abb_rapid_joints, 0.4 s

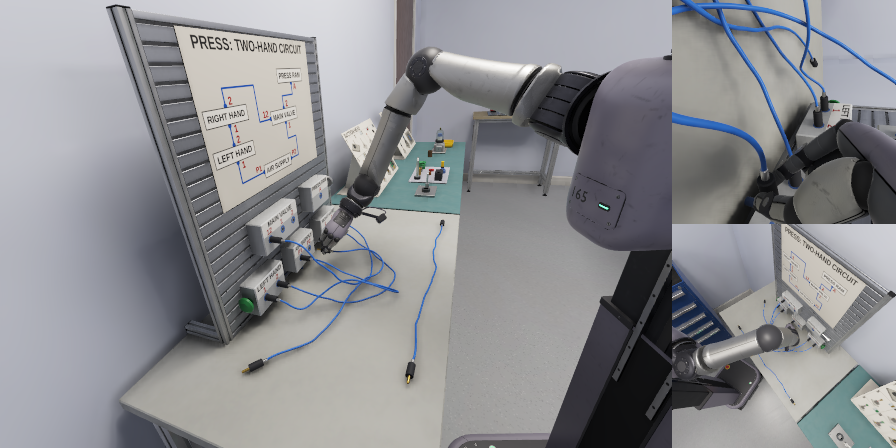R joints 119 42 -6 92 -96 33 -21, 518 -325 60, 53 -20 -83, 36 93 0, 3, tips 13 28 104, 13 49 106, 6 38 52, -8 36 47. Torso joints 823. Base. Camera 437 380 479, 6 -90 -44, -100 -3 -8
MoveAbsJ [119.1,41.8,-6.0,92.1,-96.1,33.3,-20.9], vmax, fine, tool0;
g_MoveTo 3.1;
Set_thumb [12.9,27.8,104.4];
Set_index [13.2,49.0,105.8];
Set_middle [5.6,38.0,52.2];
Set_ring [-8.4,36.3,47.0];
Set_torso [823.5];
Set_base [0.0,0.0,0.0];

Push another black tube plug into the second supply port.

MoveAbsJ [117.6,39.4,-7.0,88.7,-99.6,35.7,-15.4], vmax, fine, tool0;
g_MoveTo 0.0;
Set_thumb [14.6,39.6,100.5];
Set_index [15.2,36.7,101.6];
Set_middle [5.6,37.5,52.9];
Set_ring [-8.4,36.2,47.1];
Set_base [0.0,-0.1,0.0];
